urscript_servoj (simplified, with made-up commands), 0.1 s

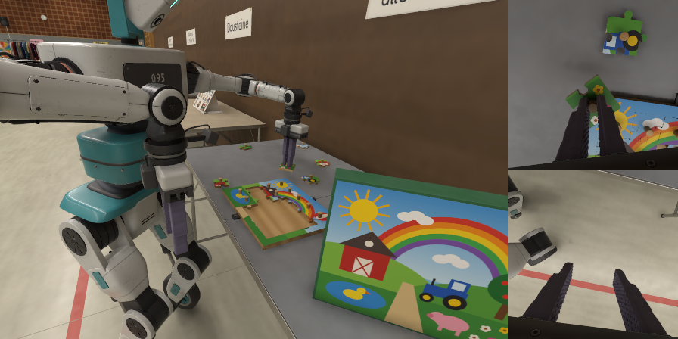R joints 107 57 -110 128 -86 80 17, 354 -223 129, 0 0 -100, 79 -62 0, 58. L joints 67 72 -72 106 82 -89 -82, 421 384 82, 0 1 -100, 90 -43 0, 11. Torso joints 326. Base. Camera 639 -542 458, -33 85 -40, 92 38 4
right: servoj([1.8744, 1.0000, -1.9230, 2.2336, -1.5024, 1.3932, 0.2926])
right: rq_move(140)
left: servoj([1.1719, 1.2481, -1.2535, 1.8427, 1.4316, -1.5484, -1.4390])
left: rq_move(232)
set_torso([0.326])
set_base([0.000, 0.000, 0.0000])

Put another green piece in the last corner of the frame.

right: servoj([1.8794, 1.0017, -1.9199, 2.2343, -1.4952, 1.3974, 0.2910])
left: servoj([1.2216, 1.1207, -1.2935, 1.8756, 1.4200, -1.5800, -1.4088])
left: rq_move(254)
set_torso([0.323])
set_base([0.000, 0.000, 0.0003])
